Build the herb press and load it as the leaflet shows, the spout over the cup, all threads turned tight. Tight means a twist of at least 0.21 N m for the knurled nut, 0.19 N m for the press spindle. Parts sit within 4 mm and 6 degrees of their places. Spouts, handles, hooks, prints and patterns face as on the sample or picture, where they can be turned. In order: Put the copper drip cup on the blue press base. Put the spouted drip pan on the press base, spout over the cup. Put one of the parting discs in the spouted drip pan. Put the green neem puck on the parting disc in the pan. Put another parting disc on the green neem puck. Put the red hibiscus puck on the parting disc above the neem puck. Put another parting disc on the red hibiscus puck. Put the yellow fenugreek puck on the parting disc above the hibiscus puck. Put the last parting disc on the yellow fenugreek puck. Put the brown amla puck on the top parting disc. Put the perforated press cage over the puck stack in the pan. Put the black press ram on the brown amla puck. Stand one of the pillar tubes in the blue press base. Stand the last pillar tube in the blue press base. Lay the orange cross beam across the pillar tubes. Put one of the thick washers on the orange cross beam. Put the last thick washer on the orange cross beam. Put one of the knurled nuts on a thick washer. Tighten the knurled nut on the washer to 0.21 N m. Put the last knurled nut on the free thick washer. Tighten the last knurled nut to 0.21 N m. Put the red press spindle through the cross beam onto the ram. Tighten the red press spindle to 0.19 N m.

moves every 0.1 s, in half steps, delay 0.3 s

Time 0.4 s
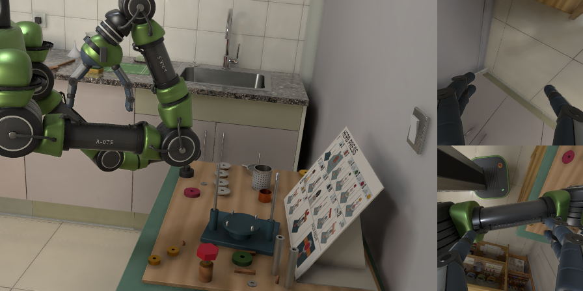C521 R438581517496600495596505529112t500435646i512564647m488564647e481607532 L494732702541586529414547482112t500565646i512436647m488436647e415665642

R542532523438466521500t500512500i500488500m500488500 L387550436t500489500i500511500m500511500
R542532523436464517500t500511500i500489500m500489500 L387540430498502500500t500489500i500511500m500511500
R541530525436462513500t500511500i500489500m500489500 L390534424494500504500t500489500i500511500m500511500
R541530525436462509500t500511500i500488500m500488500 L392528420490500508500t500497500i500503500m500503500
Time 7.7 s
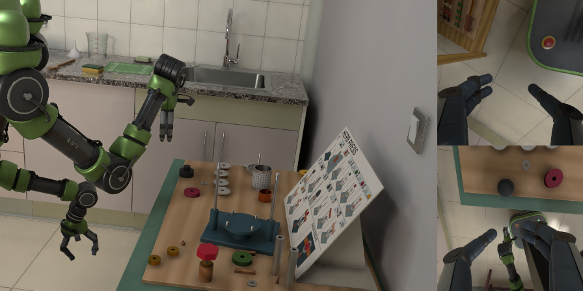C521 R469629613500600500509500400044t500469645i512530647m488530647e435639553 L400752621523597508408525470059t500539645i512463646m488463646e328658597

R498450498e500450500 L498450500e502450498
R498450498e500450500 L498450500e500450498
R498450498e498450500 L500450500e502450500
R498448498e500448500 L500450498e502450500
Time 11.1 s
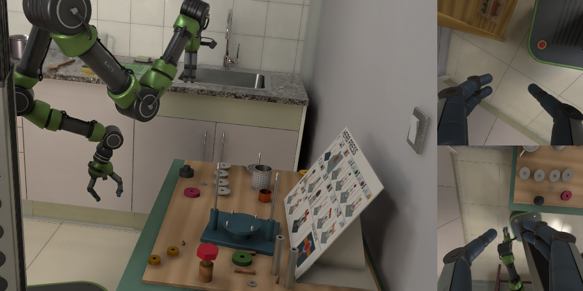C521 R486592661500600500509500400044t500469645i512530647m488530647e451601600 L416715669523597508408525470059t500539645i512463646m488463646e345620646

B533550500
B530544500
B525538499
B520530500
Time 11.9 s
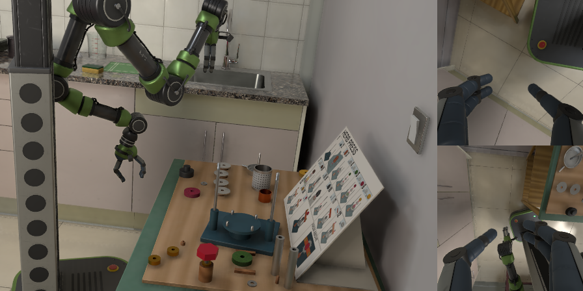C521 R500592703500600500509500400044t500469645i512530647m488530647e464602642 L430716711523597507408524470059t500539645i512463646m488463646e359620688

hold
hold
hold
hold
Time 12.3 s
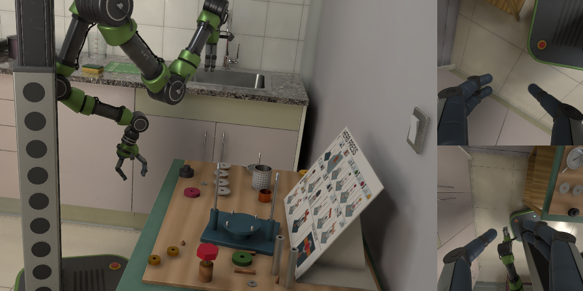C521 R500592703500600500509500400044t500469645i512530647m488530647e465602643 L430715711523597508408525471059t500539645i512463646m488463646e359620689

hold
hold
hold
R504498482502504500500
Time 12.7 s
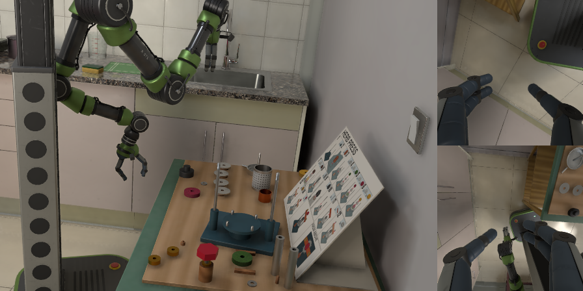C521 R500592704500600500509500400044t500469645i512530647m488530647e465601643 L431716712523597507408524470059t500539645i512463646m488463646e360620689

R513504468502508498500
R525522441502516498500
R534542417500522500500
R540556397498528500500
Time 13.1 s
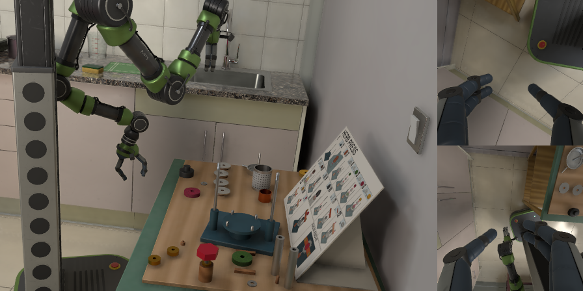C521 R500592703500600501507501400044t500469645i512530647m488530647e465602643 L430715712523597508408525471059t500539645i512463646m488463646e360620689

R540560387498532502500
R540560383498536500500
R541558381498540500500
R543554381498542500500
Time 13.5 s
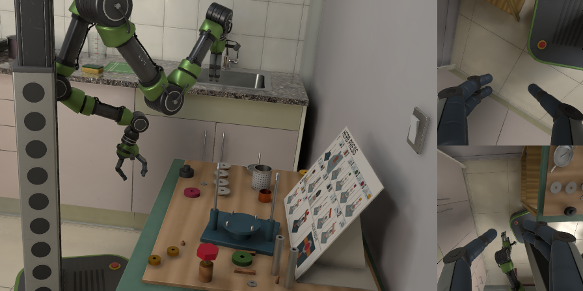C521 R508601686500600501491501400044t500469645i512530647m488530647e464610630 L431715712523597508408525471059t500539645i512463646m488463646e360620689

R541552381498542500500
R543550381498542500500
R541548379498544500500
R541546377498544500500
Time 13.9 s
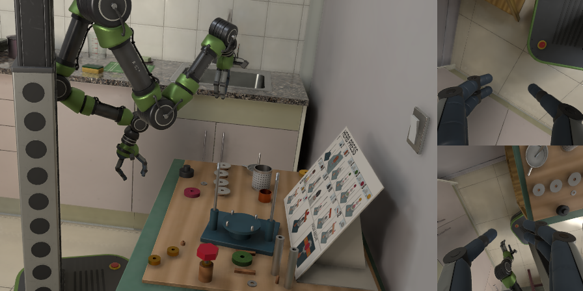C521 R516611666500600500467500406044t500469645i512530647m488530647e459617617 L431715712523597508408525471059t500539645i512463646m488463646e360620689

R541544377498546500500
R543542377498544498500
R543542379498544498500
R543542377498542500500
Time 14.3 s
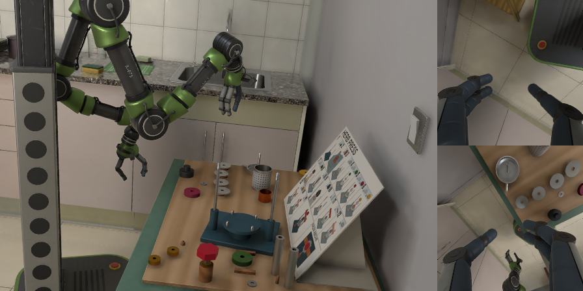C521 R523619645499600500443499418044t500469645i512530647m488530647e454621606 L431715712523597508408525471059t500539645i512463646m488463646e360620689

R543542377498542500500
R543542377498540500500
R543544379498540500500
R543544381498538500500
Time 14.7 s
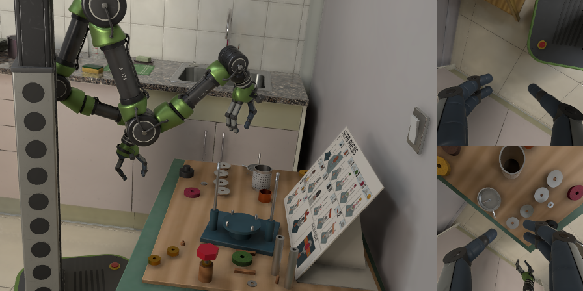C521 R532627623499600500424499435044t500469645i512530647m488530647e451623599 L431715712523597508408525471059t500539645i512463646m488463646e360620689

R543546381498536500500
R544550385498532498500
R544552391498528498500
R538552405498524498500
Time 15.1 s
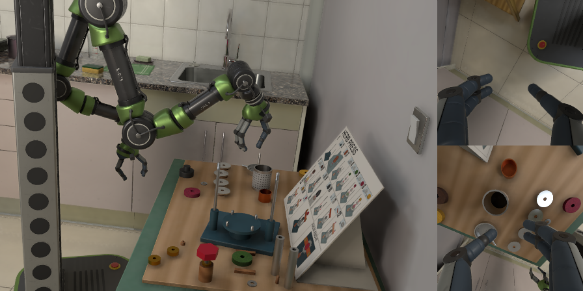C521 R540635602498600500411498455044t500469645i512530647m488530647e451623594 L431715712523597508408525471059t500539645i512463646m488463646e360620689

R532548423500520498500
R521542446500514500500
R513534468498508500500
R504520484498504500500
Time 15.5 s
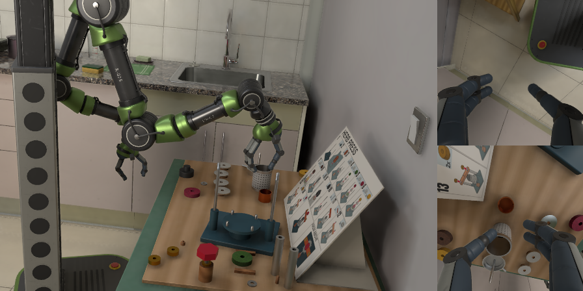C521 R547643586498600500405498468044t500469645i512530647m488530647e452623591 L431715712523597508408525471059t500539645i512463646m488463646e360620689

hold
hold
hold
hold
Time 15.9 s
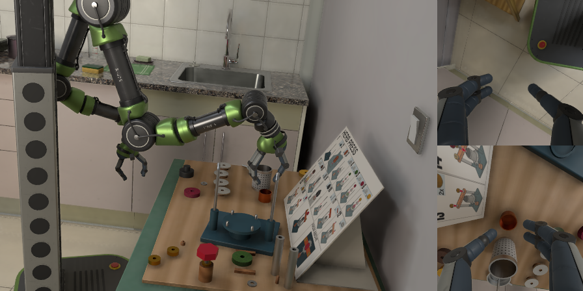C521 R549649580498600500404498474044t500469645i512530647m488530647e453622589 L431715712523597508408525471059t500539645i512463646m488463646e360620689

hold
R498498502
R498498504
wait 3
R500510500
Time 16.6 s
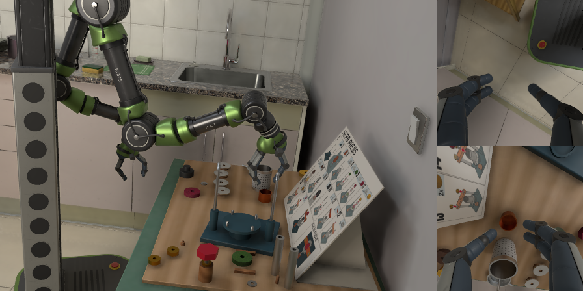C521 R549649580498600499404498474044t500469645i512530647m488530647e453622589 L431715712523597508408525471059t500539645i512463646m488463646e360620689

R502522498
R504540498
R504548498
R500546500
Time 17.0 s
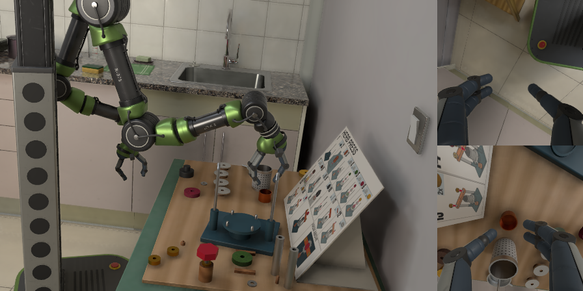C521 R549651581498600499404498474044t500469645i512530647m488530647e453622589 L431715712523597508408525471059t500539645i512463646m488463646e360620689

R498536500500500498500
R498520500
R498508500
hold
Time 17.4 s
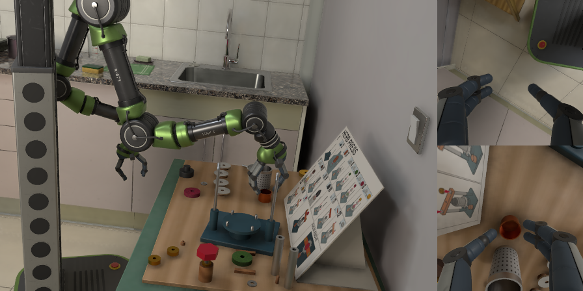C521 R550659580498600500404498474044t500469645i512530647m488530647e451623589 L431715712523597508408525471059t500539645i512463646m488463646e360620689

Rt500504500i500495500m500495500
Rt500505500
Rt500505500i500495500m500495500
Rt500505500i500495500m500495500
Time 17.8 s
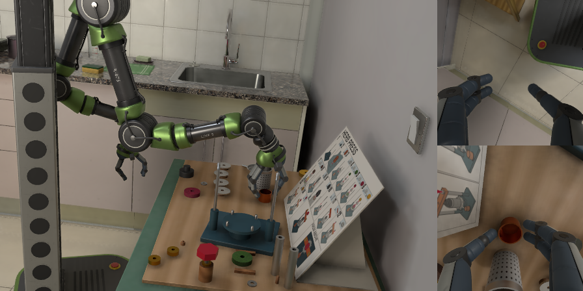C521 R550660580498600500404498474042t500470645i512529647m488529647e451623589 L431715712523597508408525471059t500539645i512463646m488463646e360620689

Rt500501500i500494500m500494500
Rt500502499i500498499m500498499
Rt500507498i500496498m500496498
Rt500512497i500494498m500494498
Rt500512497i500492498m500492498
hold
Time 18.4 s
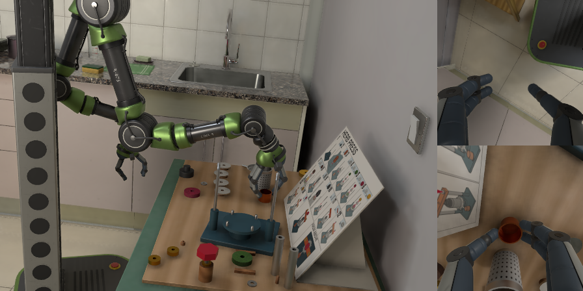C521 R550660580499600500404498474034t500473646i512524647m488524647e451623589 L431715712523597508408525471059t500539645i512463646m488463646e360620689

Ri500491498m500491498
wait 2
R498486500
R496472498500502500500
R490466482500506500500
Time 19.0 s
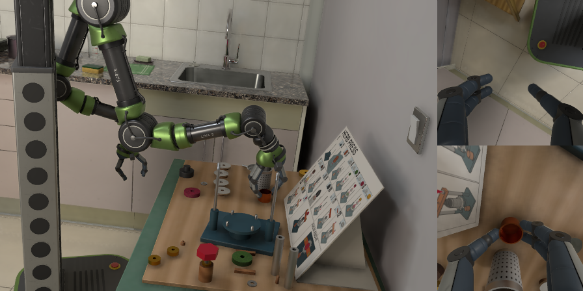C521 R550660580499600500404498474032t500475645i512524647m488524647e451623589 L431715712523597508408525471059t500539645i512463646m488463646e360620689

R483468462500510500500
R469478431500520500500
R458486409500526500500
R450488395500532500500
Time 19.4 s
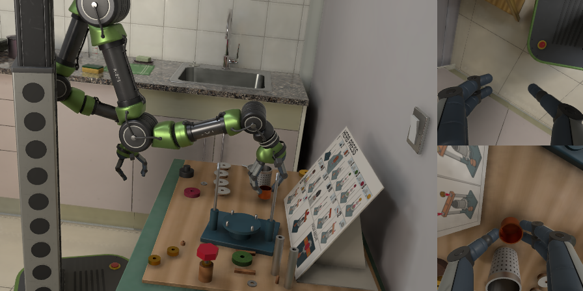C521 R549655578498600500403498476032t500475645i512524647m488524647e451623589 L431715712523597508408525471059t500539645i512463646m488463646e360620689

R446486393500534500500
R448480395498534500500
R452476401498532500500
R458478413498528502500
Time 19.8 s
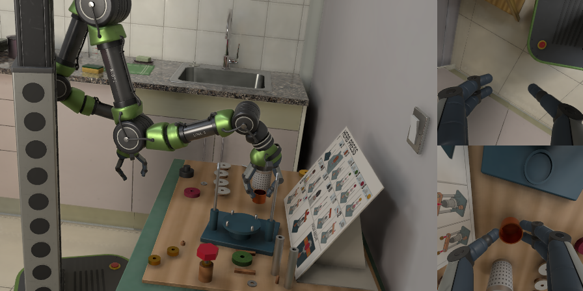C521 R542653561499600500400499494032t500475645i512524647m488524647e447624586 L431715712523597508408525471059t500539645i512463646m488463646e360620689

R464484427500522502500
R473496449500516500500
R483506466500510500500
R490508484
